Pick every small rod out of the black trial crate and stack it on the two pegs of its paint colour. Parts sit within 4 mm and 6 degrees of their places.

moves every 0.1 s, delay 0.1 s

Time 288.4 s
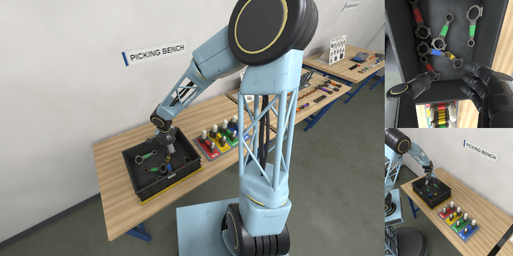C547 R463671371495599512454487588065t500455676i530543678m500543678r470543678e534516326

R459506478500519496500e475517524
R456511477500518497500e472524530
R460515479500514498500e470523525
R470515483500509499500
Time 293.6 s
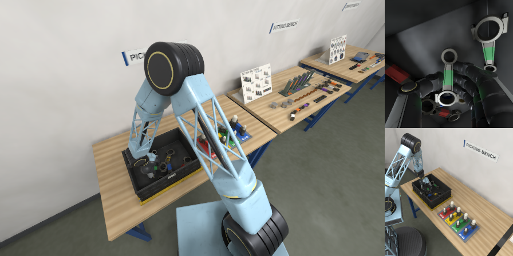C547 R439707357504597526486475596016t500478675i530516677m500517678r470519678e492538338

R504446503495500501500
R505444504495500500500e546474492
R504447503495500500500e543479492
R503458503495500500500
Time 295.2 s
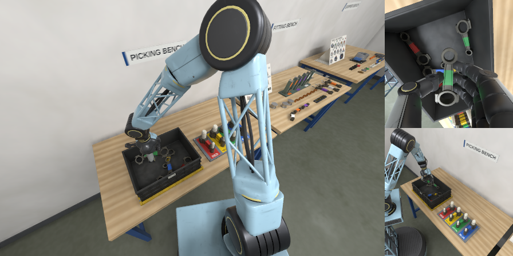C547 R447673363501599515479485597016t500478675i530516677m500517678r470519678e523521331

R546496525498484500500e519487482
R546497525498484500500e518489485
R546497525498483500500e517492488
R543499524499482499500e516495493
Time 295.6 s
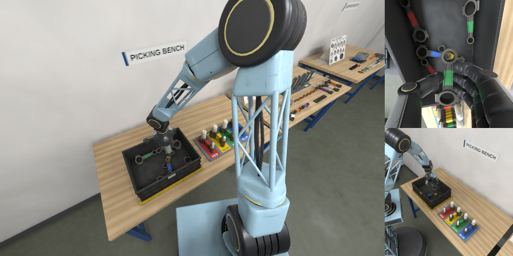C547 R465672373497599512458488590016t500478675i530516677m500518678r470520678e531516325

R542499523499481499500e516497495
R542499523499480499500e515498498
R541499523499480499500e514499500
R540500522499480499500e516500503
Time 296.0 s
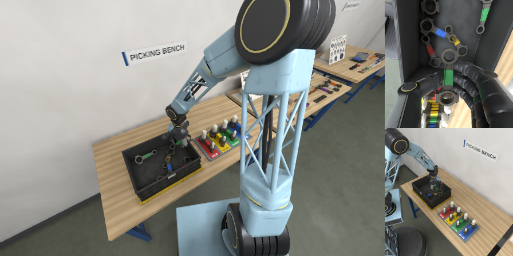C547 R483672383495599509435490576016t500478675i530516677m500518678r470520678e538514323

R540500522499480499500e522503507
R541500523500479499500
R543500524500479498500
R544501524499478498500
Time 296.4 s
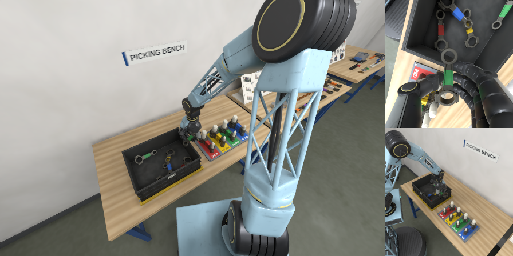C547 R499672392493600506416491554016t500478675i530516677m500518678r470520678e548515326

R547501526499476499500
R551501528499474499500
R555500531499473498500
R557501532499471498500
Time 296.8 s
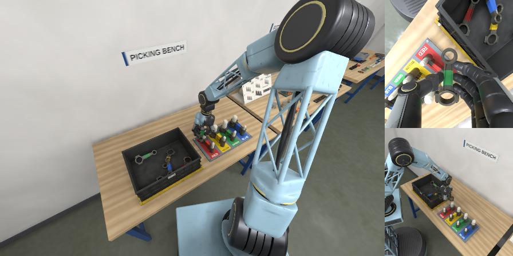C547 R519673403493600502403493522016t500478675i530516677m500518678r470520678e562520332

R559501533499470498500
R560501532500470498500
R558502532500471498500
R556503531500473498500e542525512
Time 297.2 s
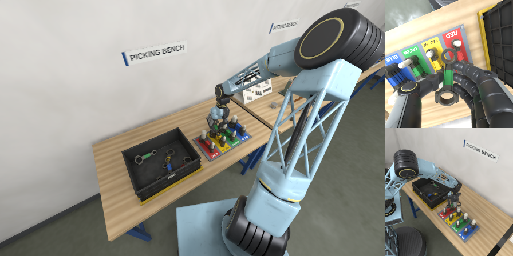C547 R543673417495600498402495479016t500478675i530516677m500518678r470520678e580527337

R553508530500477498500e539527512
R549512527500482499500e531526512
R539514522501488499500
R530513517501493499500
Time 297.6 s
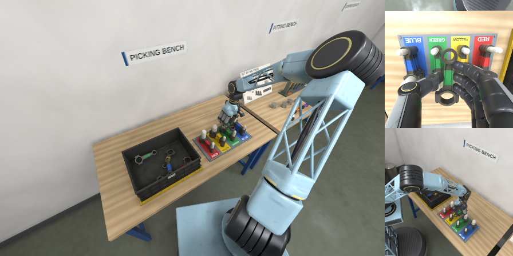C547 R564677429497600496413496451016t500478675i530516677m500518678r470520678e596538342

R517508509
R506503504
hold
hold
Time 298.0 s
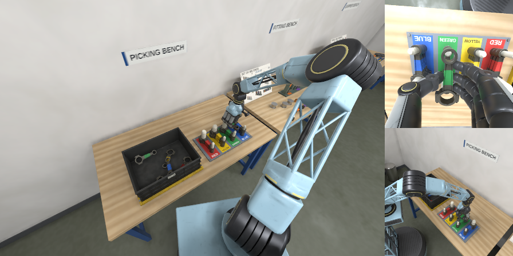C547 R571681432498600497415496447016t500478675i530516677m500518678r470520678e600543345

Rm500485494r500487496
hold
hold
R501504500501499502500
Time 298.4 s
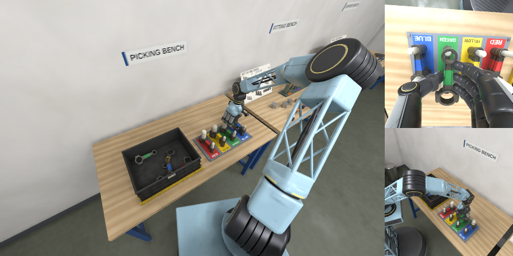C547 R571681432498600497415497447016t500478675i530516677m500518678r470520678e600543345

R502510500
R503514500500500502500
R500514500500500501500
R499515500
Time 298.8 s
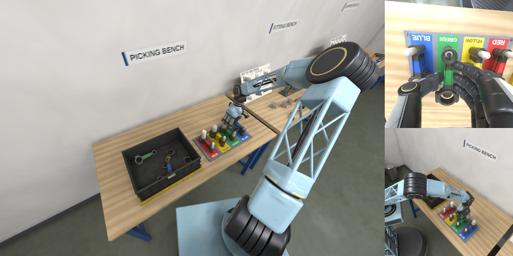C547 R571685432496600497415495447016t500478675i530516677m500518678r470520678e602545346

R499517499
R500522500
R500526500
R500524500
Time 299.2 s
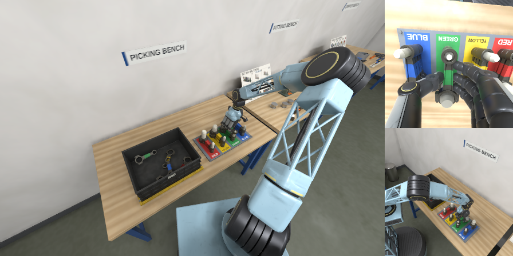C547 R571694432496600497416495447016t500478675i530516677m500518678r470520678e603549350

R500518500t500518493i500491497m500489496r500490497
R500509499t500506498i500497499m500496499r500497499
Rt500499500i500501500m500501500r500501500
hold
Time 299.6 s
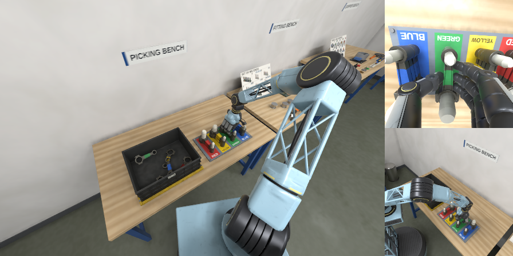C547 R571700432496600497416495447018t500477675i530516678m500518678r470520679e603553353

Rt500499500i500501500m500501500
Ri500501500r500501500
Rt500499500i500502500m500502500r500502500
Rt500499500
Rt500499500
hold
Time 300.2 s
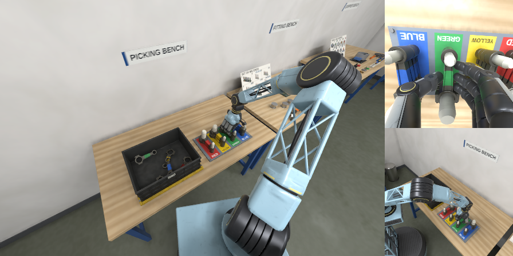C547 R571700432496600498416495447023t500475675i530519678m500521678r470523679e603553353

hold
R500487500
R500473500i500502500m500501500r500501500
R500456500i500503500m500502500
R499448499500501500500i500504500r500501499
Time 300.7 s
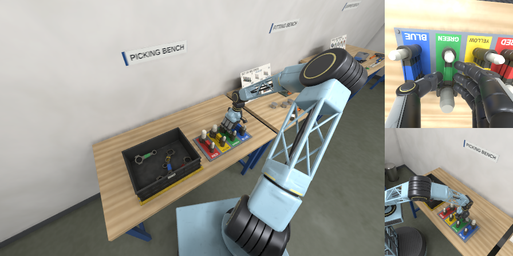C547 R571693432496600498416495447024t500474675i530520678m500522678r470524679e603550351

R492444495499507501500e493471474
R484449488499514501500t500498501i500503501m500503500r500502500e487469474
R469467478499526502500t500495501i500506500m500506500r500505500
R457486470499537503500t500491501i500509500m500509500r500508500
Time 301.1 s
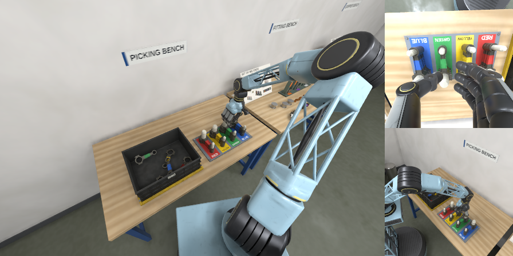C547 R567672429495600498409495459027t500474675i530524678m500524678r470525678e599538340

R451497466498542503500t500489501i500511500m500511500r500510500
R450499466499543503500t500488500i500512500m500511500r500511500
R451499466500542503500t500488500i500512500m500511500r500512500
R452499465500542504500i500508500
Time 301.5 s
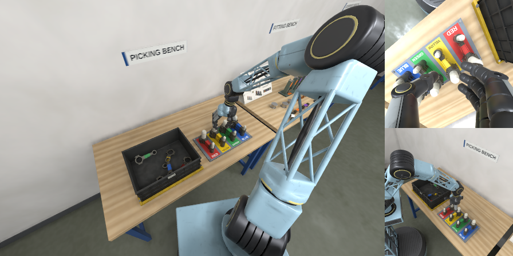C547 R547670415491600502402491517051t500462676i530537678m500537679r470536678e584526333

R455500467500540504500
R458500471501535503500
R462499474501531502500
R465499476501529502500t500499500
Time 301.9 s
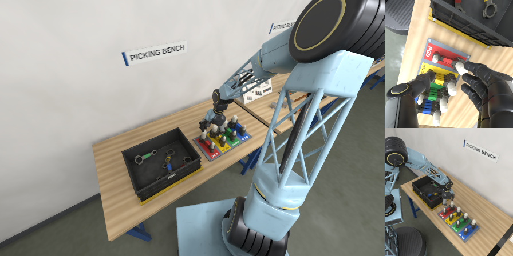C547 R529670403490599509425486565063t500456676i530543678m500542679r470543678e566517325

R469500478501527502500
R471500480501525501500e474492486
R472499481501523501500e480494488
R472499481501523501500e482495489
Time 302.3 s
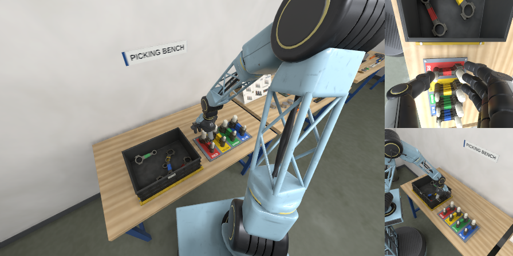C547 R516670394492599514455484588064t500455676i530543678m500542679r470543678e553512318

R473500481501523501500e482496490
R473500482501522501500e482497491
R474500482501522501500e482497492
R475500483501522500500e483498493
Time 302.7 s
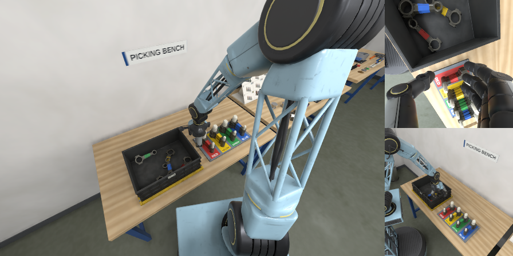C547 R505670386496598517486482597064t500455676i530543678m500542679r470543678e545510314

R475500483501521500500e484499494
R475500483501520500500e482499494
R475500483502520500500e480499494
R475500484502521500500e479499494
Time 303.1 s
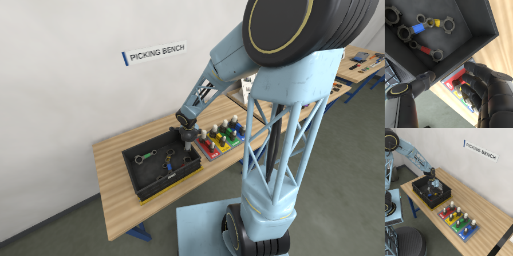C547 R495670379502598519515481597064t500455676i530543678m500542679r470543678e538509311

R475500483501522500500
R472499482501523500500
R471500481501524500500
R469500480501525499500
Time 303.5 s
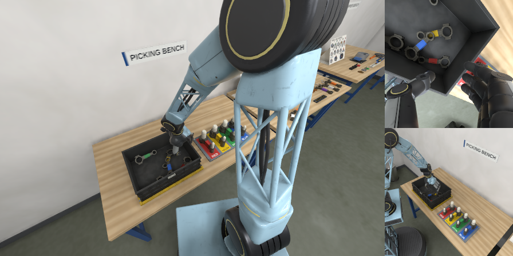C547 R484670372508598520545478587064t500455676i530543678m500542679r470543678e529510309

R466502477501527499500
R460505474501528499500
R459509472501526499500
R464511476501519499500
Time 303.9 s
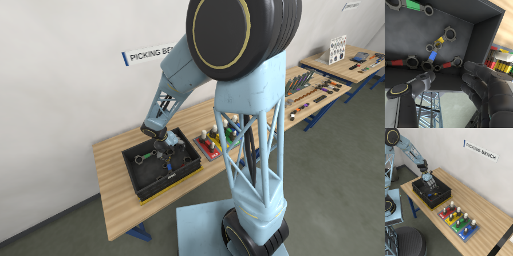C547 R470671362517597517574476563064t500455676i530543678m500542679r470543678e518512309

R475510483500511500500
R488506491
R496502498
R500500500
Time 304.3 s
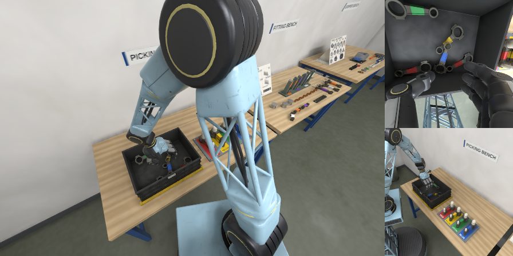C547 R461675356520597514582475552064t500455676i530543678m500542679r470543678e508515310

R500500500500500500500
hold
hold
R501510501501500500500t500502500i500498500m500498500r500499500
R502522502502500500500t500505500i500495500m500495500r500495500
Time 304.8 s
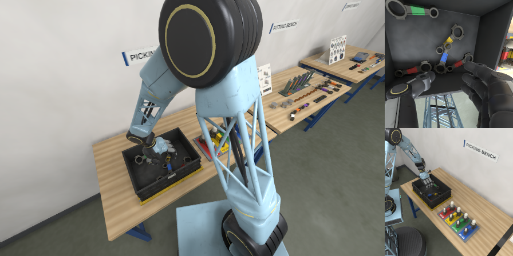C547 R461675356520597514582475552064t500455676i530543678m500542679r470543678e508515310

R502532502502501500500t500508500i500492500m500491500r500492500
R502534502503501500500t500511500i500490500m500489500r500489500
R502535501503501499500t500505500i500495500m500494500r500495500e472518512
R502536501504501499500t500505500i500495500m500495500r500495500e471519511
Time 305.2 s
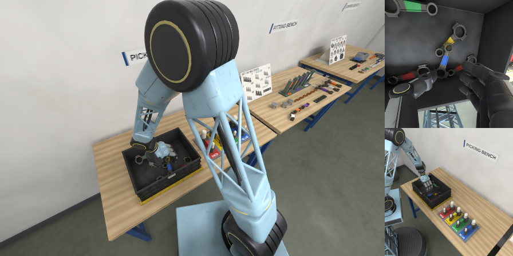C547 R462686357520596517583474550049t500462676i530535678m500534679r470536678e500520314

R503536502t500503499i500498499m500498499r500499499e469520508
R503534502503500500500t500508498i500496499m500495499r500496499e468520504
R503530502503500500500t500502500i500498500m500499500r500498500
R503527502t500503499m500498499e472518498
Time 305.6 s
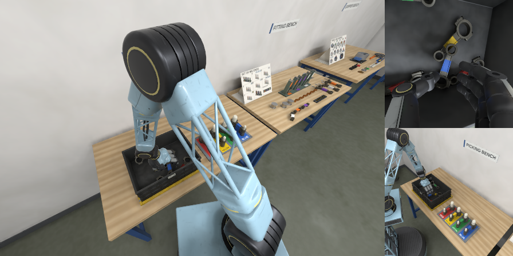C547 R463701358522595520583471548039t500467675i530531678m500529678r470531677e488528319

R502522502t500499501m500502501e473515493
R502518502m500502500e475513491
R501510501e483508491
R501504501e491503492
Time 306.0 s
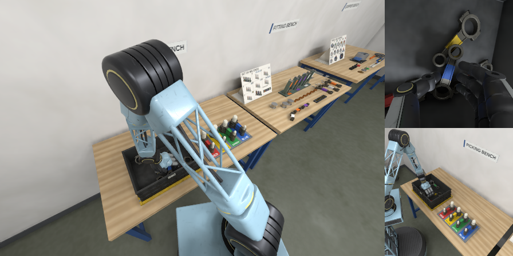C547 R464711359522595522583470548037t500469676i530530678m500529678r470530678e477535317

Re496501495
hold
hold
Rt500504500i500497500m500497500r500497500
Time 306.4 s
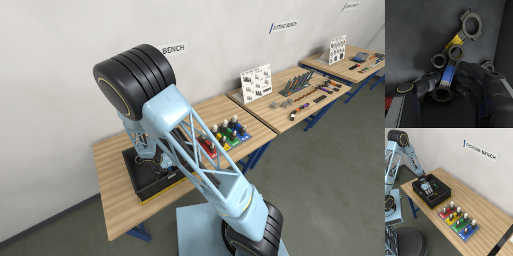C547 R464711359522595522583470548039t500468676i530530678m500530678r470530678e474536315

Rt500505500i500495500m500495500r500495500
Rt500505500i500495500
Rt500505500i500495500m500495500r500495500
Rt500501500i500495500m500495500r500495500
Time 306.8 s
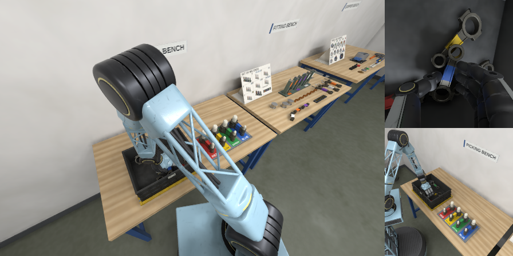C547 R464711359522595522583470548030t500472676i530525678m500526678r470528678e474536315

Ri500499500m500495500r500494500
Rm500495500
Rt500500499m500495500r500493499
Rm500495500r500493499
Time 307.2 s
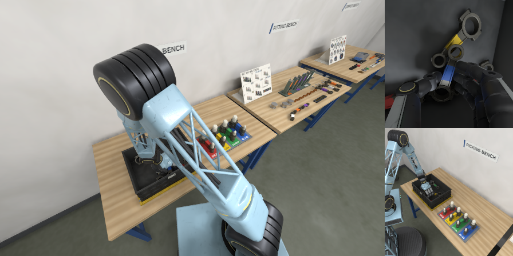C547 R464711359522595522582470548025t500472676i530524678m500520678r470527679e474536315

Rm500495500r500493499
Rm500499500r500493499
Rm500501500r500493499
Rr500493499
hold
Rr500493499
hold
Rr500492499
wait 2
Rt500500501r500491499
Rt500501500
Rt500501500
Ri500501500r500490498
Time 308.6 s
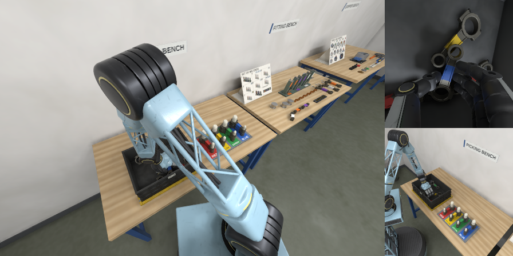C547 R464711359523595522582469548025t500471676i530525678m500518678r470524680e475536316

hold
hold
Rr500490498
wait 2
Rr500494498
Rt500511497i500495499m500494498r500490497
Rt500520493i500489497m500489496r500485495
Rt500527489i500486495m500486494r500481493
R499498500m500485494
R500489500t500524490i500487496m500483494r500489496
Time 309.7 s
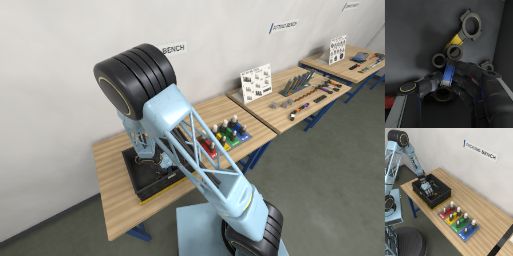C547 R464711359522595522582470548019t500475675i530522677m500517678r470516677e475536316

R500477500
R500466501499500502500
R499457502498500503500e545471500
R498450503496500504500
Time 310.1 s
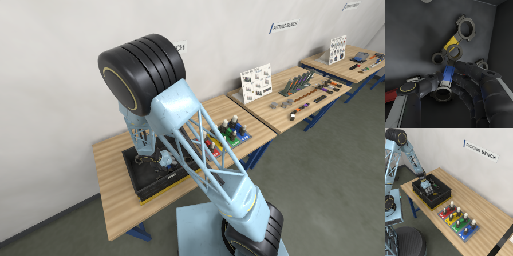C547 R464703359521595522583471548018t500475675i530521677m500517678r470516677e482530314

R497446504495500504500
R496446504495501504500
R496454504496501503500
R497464503497500503500
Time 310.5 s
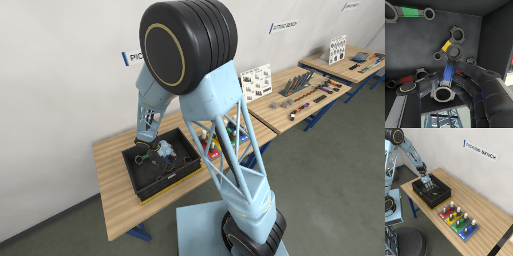C547 R463683360516597517584478549018t500475675i530521677m500517678r470516677e502518311

R499477502
R499489501498500501500
R499497500
hold
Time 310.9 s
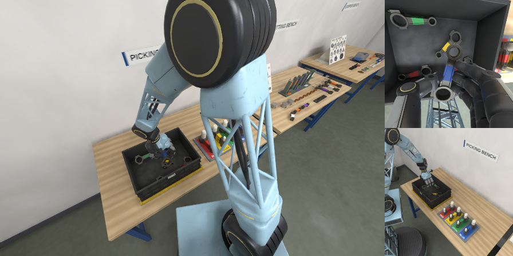C547 R462672361513598514585482549018t500475675i530521677m500517678r470516677e510514308

R501499500
hold
hold
hold
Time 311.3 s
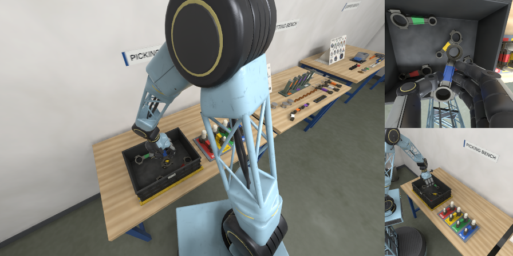C547 R462672361513598513585482549018t500475675i530521677m500517678r470516677e511514308

R509499506500495500500
R520498513500489500500
R533498520499483500500
R539497525498479501500
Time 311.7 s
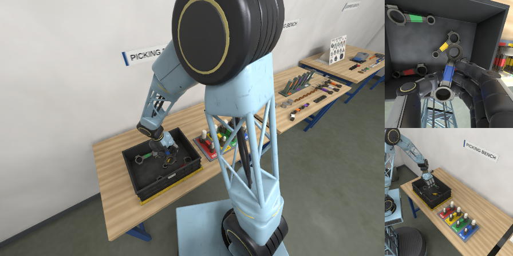C547 R467672364512598514580482558018t500475675i530521677m500517678r470516677e513513309

R540498526498477501500
R538498525499478501500
R536498522499478500500
R533498521499478500500e527499509
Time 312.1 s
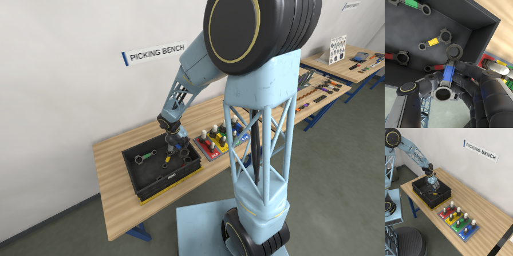C547 R483672375505599515558485580018t500475675i530521677m500517678r470516677e524511311

R532498520499478500500e527500510
R530499520499478500500e525501510
R529499519499478500500e524501509
R528499518499478499500e525502510
